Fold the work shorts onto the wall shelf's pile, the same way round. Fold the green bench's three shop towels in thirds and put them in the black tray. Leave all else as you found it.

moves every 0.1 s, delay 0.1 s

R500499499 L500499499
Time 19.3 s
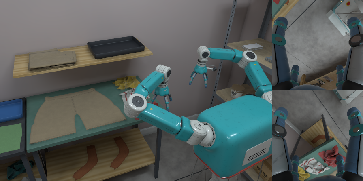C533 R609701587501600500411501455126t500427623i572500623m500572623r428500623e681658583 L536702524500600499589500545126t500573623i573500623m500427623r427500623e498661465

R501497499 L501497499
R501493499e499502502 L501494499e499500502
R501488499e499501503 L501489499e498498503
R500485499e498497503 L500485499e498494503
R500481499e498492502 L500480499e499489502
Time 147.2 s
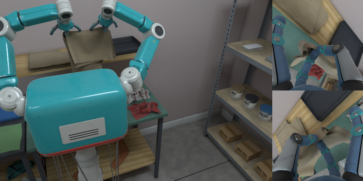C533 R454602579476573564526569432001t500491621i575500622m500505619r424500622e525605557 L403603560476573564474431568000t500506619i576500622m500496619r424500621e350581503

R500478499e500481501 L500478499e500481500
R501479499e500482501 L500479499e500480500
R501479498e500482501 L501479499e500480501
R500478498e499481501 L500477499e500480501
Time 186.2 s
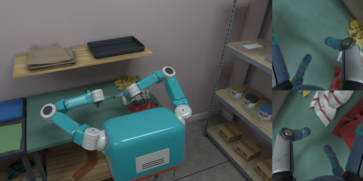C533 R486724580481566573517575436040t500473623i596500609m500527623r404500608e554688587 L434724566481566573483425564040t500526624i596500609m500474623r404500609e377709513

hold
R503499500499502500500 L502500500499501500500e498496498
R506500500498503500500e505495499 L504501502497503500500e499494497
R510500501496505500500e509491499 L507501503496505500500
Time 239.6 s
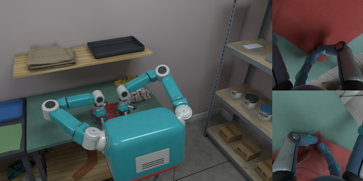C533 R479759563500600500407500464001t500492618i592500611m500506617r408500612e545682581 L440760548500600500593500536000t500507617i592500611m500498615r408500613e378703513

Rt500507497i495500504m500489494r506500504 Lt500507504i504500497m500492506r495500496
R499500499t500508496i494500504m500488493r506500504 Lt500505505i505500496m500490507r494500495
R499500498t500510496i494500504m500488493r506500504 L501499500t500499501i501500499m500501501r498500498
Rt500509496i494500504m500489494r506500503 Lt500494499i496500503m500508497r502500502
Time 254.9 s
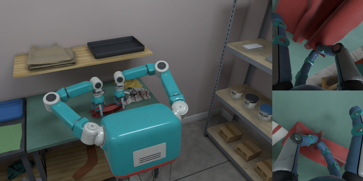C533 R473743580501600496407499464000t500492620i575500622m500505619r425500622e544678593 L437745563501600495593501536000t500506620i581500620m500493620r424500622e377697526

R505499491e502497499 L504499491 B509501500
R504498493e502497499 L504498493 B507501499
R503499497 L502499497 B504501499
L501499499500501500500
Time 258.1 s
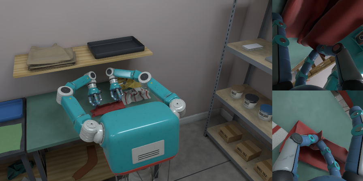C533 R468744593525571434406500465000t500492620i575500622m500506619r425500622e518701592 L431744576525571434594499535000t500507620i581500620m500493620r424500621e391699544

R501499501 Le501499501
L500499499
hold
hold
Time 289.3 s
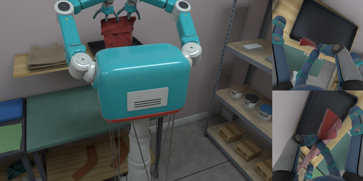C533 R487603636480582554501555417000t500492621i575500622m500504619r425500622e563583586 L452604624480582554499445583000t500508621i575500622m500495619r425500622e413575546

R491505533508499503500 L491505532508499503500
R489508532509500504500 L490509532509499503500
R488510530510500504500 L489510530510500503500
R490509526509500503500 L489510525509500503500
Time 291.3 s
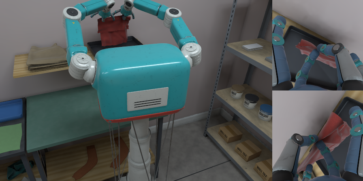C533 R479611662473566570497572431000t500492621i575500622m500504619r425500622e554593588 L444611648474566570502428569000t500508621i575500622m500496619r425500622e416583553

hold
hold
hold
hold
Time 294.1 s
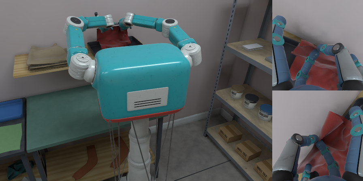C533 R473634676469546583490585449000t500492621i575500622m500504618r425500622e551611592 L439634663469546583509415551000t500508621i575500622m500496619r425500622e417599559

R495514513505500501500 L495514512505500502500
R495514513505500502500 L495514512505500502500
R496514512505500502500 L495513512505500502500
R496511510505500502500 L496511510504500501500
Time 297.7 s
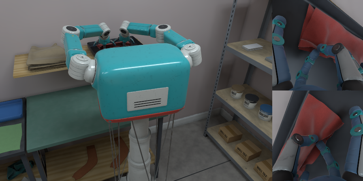C533 R478662665491577563506563423000t500492621i575500622m500504618r425500622e543617589 L443663652491578562495437577000t500508621i575500622m500496619r425500622e409609558

R502501496498501498500 L501501496498501498500
R501500497
L500499498500500499500
hold
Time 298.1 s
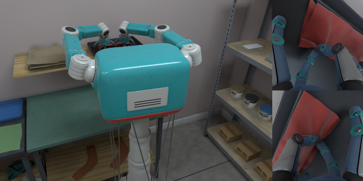C533 R479664663494580560507560421000t500492621i575500622m500504618r425500622e541617589 L444664650495580560493440580000t500508621i575500622m500496619r425500622e408610558

hold
Rr499500500
Rt500509495i506500497m500491495r494500497 Lt500491495i506500498m500510495r495500498
Rt500499499i514500492m500503501r486500492 Lt500501499i512500494m500497501r486500492
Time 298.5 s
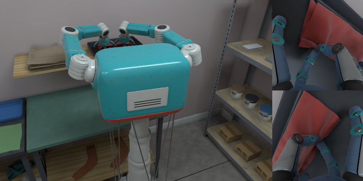C533 R479664663494580560507560421000t500492621i575500622m500504618r424500622e541617589 L444664650495580560493440580000t500508621i575500622m500496619r424500622e408610558

R501498498t500492502i514500492m500512505r484500490 L501499498t500508501i515500491m500489504r484500491
R501498497t500491502i511500493m500513505r488500493 L502499497t500508502i515500490m500488505r486500491
R502498495t500488502i510500493m500516504r491500493 L504498496t500512502m500485504r490500492
R503497493t500495501i508500494m500507502r494500495 L505497494t500505501i507500494m500492502
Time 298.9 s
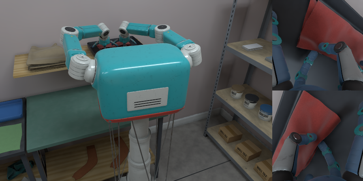C533 R479664663494580560507560421011t500487622i588500615m500512622r410500614e542617589 L444664650495580560493440580012t500513622i589500614m500489622r409500613e408610558

R503496491t500495500m500506500 L505496492t500506500m500493500r497500497
R503495490t500497500m500503500 L505494490t500502500i502500498r498500498
R504492489t500496500m500505500 L506491490t500504500m500495500r498500498
R504488489t500497500 L506487490t500503500
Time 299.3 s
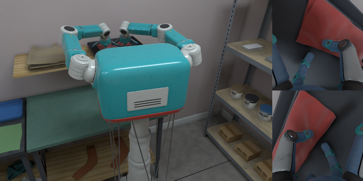C533 R480663659494580560507561421028t500479623i596500609m500521623r407500612e547615591 L447663646495580560493440580029t500521623i596500609m500479623r407500612e407607557

R504482491t500496500m500504500 L504482491t500504500m500496500r498500498
R503477492m500503500 L503478492t500504500m500497500r496500496
R502472493t500496500m500504500 L503473493t500504500m500496500
R502472494 L502472494
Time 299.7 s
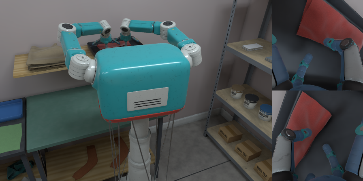C533 R482656656494579560507561421036t500475623i596500609m500525623r407500612e550611591 L448656644495580560493440579036t500525623i596500608m500475623r408500613e406604556

R502482496 L501481496
R500492498
hold
hold
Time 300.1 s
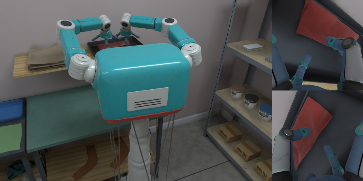C533 R482649655494580560507561421041t500473623i596500609m500527624r407500612e551607591 L449649642495580560493440579042t500527623i596500608m500472623r408500612e405600555

R503497495499502500500t500499500 L503496495499502501500t500501500
R507494491497504500500t500498500m500502500 L506493490497504501500m500499500
R511490487495506500500 L508490486495506500500
R514488484493508500500t500498500m500503500 L510489482493508500500t500502500m500497500
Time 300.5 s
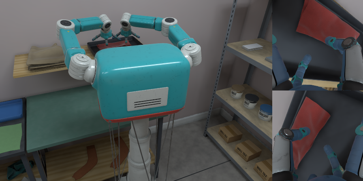C533 R483648653496581559504559419043t500472623i596500609m500528624r407500612e552607591 L450648641496581558496441581043t500528623i596500608m500472623r408500612e405599555

R518486480491510500500 L512486478492510501500m500498500
R521484477490512501500t500498500m500502500 L515484475490512501500t500503500m500497500
R522484475489513501500t500498500 L517484473489513501500
R523485474489514501500 L518485472490514501500
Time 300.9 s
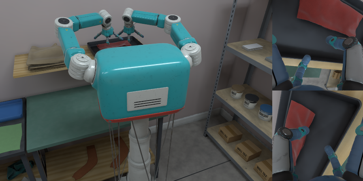C533 R491643645503587548492548413047t500470623i596500609m500530624r407500612e557603591 L455643632503588548508452587047t500530623i596500608m500470623r408500612e404596553

R521490476491515502500e515491500 L517490474491515502500e503491498
R519494477493516503500 L517494476493516504500
R519497478493516504500 L517497478494516505500
R518499479494517504500m500501500 L518499479494516505500
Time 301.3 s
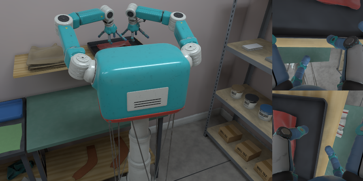C533 R501639633509594534468535412049t500468623i596500609m500531624r407500612e565599592 L463639619509594533533465588050t500532623i596500608m500468624r408500612e406592553

R518500479494517504500 L518500478494517504500
R518500479494517505500 L517499478495517504500
R518499479494517505500 L517499479495516505500
R518499478494516504500e520495498 L518499478494516505500
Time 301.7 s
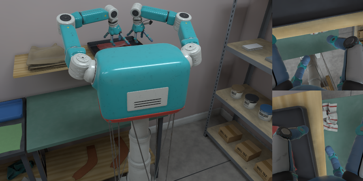C533 R508639626510597524447526419050t500468623i596500609m500532624r407500612e572600592 L470639611510596524553474581050t500532623i596500608m500468624r408500612e408591553

R518499478494516504500e521491496 L518499478494517505500
R517499479495517504500t500499500e522494496 L517499479495517504500t500501500m500499500
R517499479495517505500e524499496 L517500479495516504500
R518499479494516505500 L517500479495516505500
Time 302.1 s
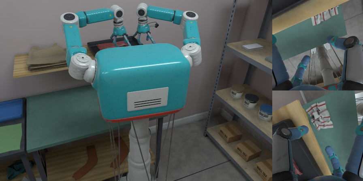C533 R516639615508599513424514436051t500468623i596500609m500532624r407500612e584598590 L478639601508599513576486564051t500532623i596500608m500468624r408500612e415591555

R518500479494516504500 L518500479495516505500
R517499481495515504500 L517499480495515504500
R514499483496513504500 L513499483496513503500
R511499486496510503500 L511499486496510503500
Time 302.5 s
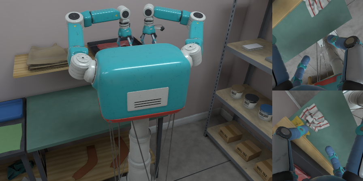C533 R523640608503600505412505453051t500467623i596500609m500532624r407500612e591599589 L485640593503600505588495547052t500532623i596500608m500468624r408500612e420590557

R508499489497508502500 L508499489497508502500
R506499492498506501500 L506499492498506502500
R503499495 L503499495
hold
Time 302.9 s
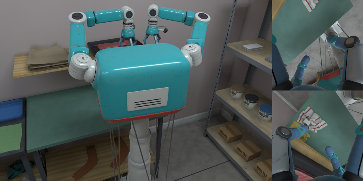C533 R527640603500600501407500464051t500467623i596500609m500532624r407500612e597599587 L488640589500600500593500536052t500532623i596500608m500468624r408500612e423590557

hold
hold
R501499499 L500499499
R501501499 L500502499
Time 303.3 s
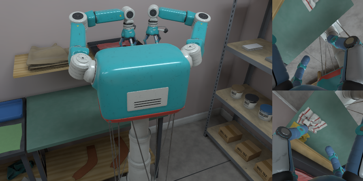C533 R527640603500600500406500465051t500467623i596500609m500532624r407500612e597599587 L488640588500600500594500535052t500532623i596500608m500468624r408500612e424590557

R500505499e500511501 L500505499e499508500
R500509499e499518502 L501509499e500513500
R500512499e499521502 L501512499e500516501
R500514499e499522502 L500514499e499518501
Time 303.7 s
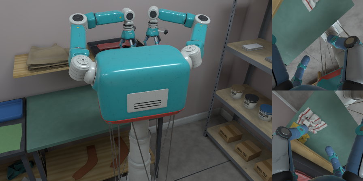C533 R527643603500600500406500465051t500467623i596500609m500532624r407500612e597605587 L488643588500600500594500535052t500532623i596500608m500468624r408500612e424595558

R500518499e500525502 L500518499e499521501
R500520499e500525502 L500521499e499522501
R500523499e500525501 L500522499e499522501
R500521499e500525501 L500521499e499522501
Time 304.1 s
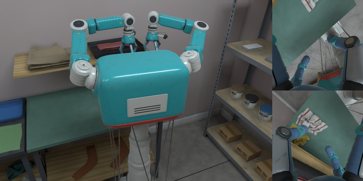C533 R527652603500600500406500465051t500467623i596500609m500532624r407500612e597616588 L488652588500600500594500535052t500532623i596500608m500468624r408500612e423604558

R500518499e500524501 L500518499e499521501
R500517499e500522501 L501517499e500520501
R501518499e500521501 L501517499e500520500
R501519499e500523501 L500518499e499521500
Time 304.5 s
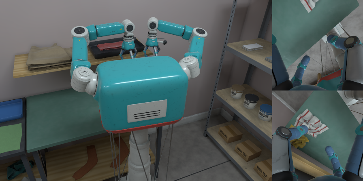C533 R527661603500600500406500465051t500467623i596500609m500532624r407500612e596626589 L488661588500600500594500535052t500532623i596500608m500468624r408500612e423613559

R500519499e500523501 L500519499e499521500
R500519498e499524501 L500520499e499522501
R500518499e499523501 L500519499e499521501
R500517499e499522501 L501517499e499520501
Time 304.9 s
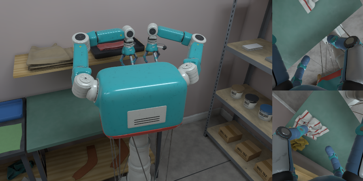C533 R527669603500600500406500465051t500467623i596500609m500532624r407500612e596634589 L488669588500600500594500535052t500532623i596500608m500468624r408500612e423621559

R500517499e500521501 L501517499e499519501
R500516499e500519501 L500516499e499519501
R500517499e500520501 L500516499e499519501
R500518499e500521501 L500517499e499519501
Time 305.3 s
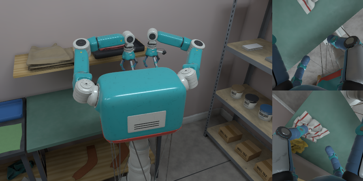C533 R527677603500600500406500465051t500467623i596500609m500532624r407500612e596643590 L489677588500600500594500535052t500532623i596500608m500468624r408500612e423629559

R500517499e500520501 L500517499e499519501
R500516499e500520501 L500517499e499519501
R500517499e500521501 L500518499e499520501
R500518499499500500500e500523502 L500518499e499521501
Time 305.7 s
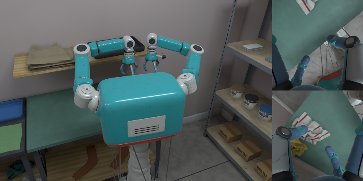C533 R527685603500600500406500465051t500467623i596500609m500532624r407500612e596651590 L488685588500600500594500535052t500532623i596500608m500468624r408500612e423637560

R501520499e500524502 L500520499e499522502
R500518499e500522502 L500518499e499520502
R500516499e500519502 L501515499e499519501
R500518499e500521502 L501517499e500521502
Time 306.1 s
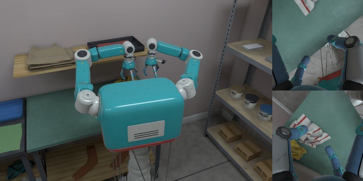C533 R527695603500600499406500465051t500467623i596500609m500532624r407500612e596663591 L488695589500600500594500535052t500532623i596500608m500468624r408500612e423648561

R501519499e500523502 L500519499e499522502
R500520499e500524502 L500521499e498522502
R500519499e500523502 L500519499e498521502
R500518499e500522502 L500518499e499521502
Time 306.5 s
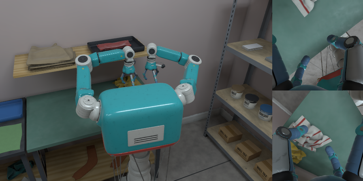C533 R527703603500600499406500465051t500467623i596500609m500532624r407500612e596671592 L488703589500600500594500535052t500532623i596500608m500468624r408500612e422655561

R500519499e500524503 L500519499e499523503
R500520499e500525503 L500520499e499523503
R500520499e500525503 L500520499e499523503
R501520499e500525503 L501520499e499523503
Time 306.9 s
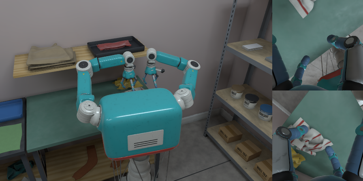C533 R527713603500600499406500465051t500467623i596500609m500532624r407500612e595684593 L488713589500600500594500535052t500532623i596500608m500468624r408500612e422668563

R500521499e500525503 L501521499e499524504
R500519499e499522503 L500519499e498522503
R500518499e499523503 L500518499e498521503
R500517499e499523503 L500517499e498521503
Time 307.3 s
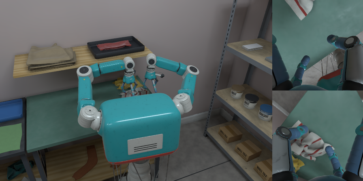C533 R527722603500600500406500465051t500467623i596500609m500532624r407500612e595694595 L488722589500600500594500535052t500532623i596500608m500468624r408500612e421677564

R500517499e499522503 L500517499e498521503
R500518499e500523504 L500518499e498522504
R500518499e499522504 L500518499e499521504
R500515499e499521504 L500515499e499520504
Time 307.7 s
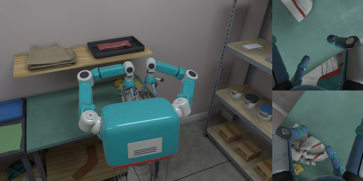C533 R527731603500600499406500465051t500467623i596500609m500532624r407500612e595704596 L488731588500600500594500535052t500532623i596500608m500468624r408500612e421686566

R501511499e499519504 L500512499e499518503
R500508498e499515503 L501508499e499513502
R500505499e499510502 L501505499e501509502
R500501499501500500500e499505501
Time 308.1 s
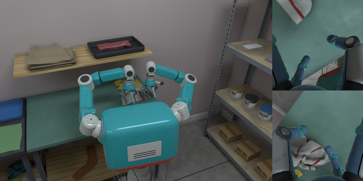C533 R527736603500600499406500465051t500467623i596500609m500532624r407500612e594709598 L488736588500600500594500535052t500532623i596500608m500468624r408500612e421692567

hold
hold
R500501500 L499502503
R500501501e501496499 L498505508501500500500
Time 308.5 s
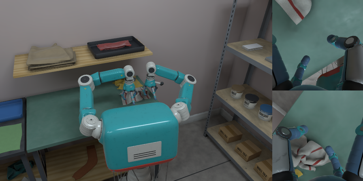C533 R527736603500600500406500465051t500467623i596500609m500532624r407500612e594710598 L489736588500600500594500535052t500532623i596500608m500468624r408500612e421692567

R499502503e504492498 L497509514502500501500
R499502503e504493498 L496511518503500501500t500499500m500502499
R499503504e502496499 L495513521503500501500m500501500r497500497
R499503504e502497499 L495513522504500501500m500502500r496500496
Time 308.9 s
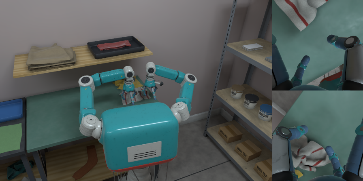C533 R526737604500600500406500465051t500467623i596500609m500532624r407500612e595707597 L487740595499600503594500535051t500532623i596500608m500468623r408500612e421695568

R499503504e502497499 L496513520504500501500t500496499i498500502m500507499r497500497
R499503504e502497499 L497513517t500499500i500500501m500501500
R499503504e502496499 L497517513502500500500m500499500
R499503504e500494499 L498520510
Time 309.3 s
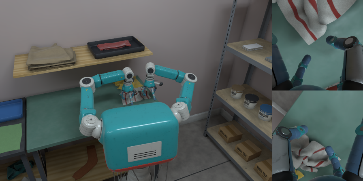C533 R526739606500600500406500465051t500467623i596500609m500532624r407500612e595706597 L485747604498600507594500535045t500530623i596500609m500472623r408500612e422699569

R499503504e501496499 L499522505
R499502504500500500500e501495499 L500523501i502500498
R499502503e501495499 L500520499i502500498
R499501501e500496500 L499513500
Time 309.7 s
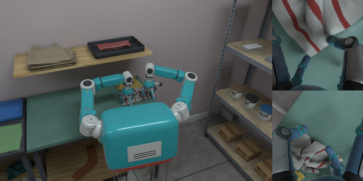C533 R525741608500600500406500465051t500467623i596500609m500532624r407500612e596704596 L485756606498600508594499535048t500530623i595500610m500469623r408500613e422703570

Re500498500 L500505499
R500499500 L500503499500500501500
hold
Lt500501501
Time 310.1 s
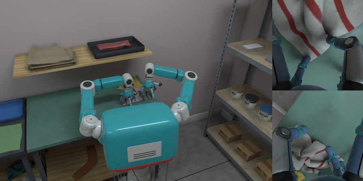C533 R525741609500600500406500465051t500467623i596500609m500532624r407500612e595703596 L485759606497600508594500535048t500530623i594500610m500469623r408500613e422705570

Lt500499501m500502501r495500496
Lt500495499i501500499m500509498r496500497
Lt500488496i498500501m500519494r499500499
Lt500483494i496500504m500524490r504500503
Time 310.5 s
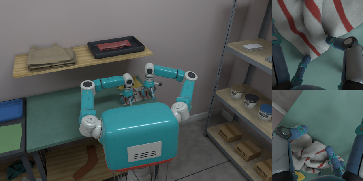C533 R525741609500600500406500465051t500467623i596500609m500532624r407500612e595703596 L485759606497600509594499535036t500525622i593500611m500476621r406500610e422705570

Lt500489497i494500504m500514495r506500504
Lt500510504i503500497m500487505r497500497
Lt500517506i506500495
Lt500517506i508500494m500485506r494500495
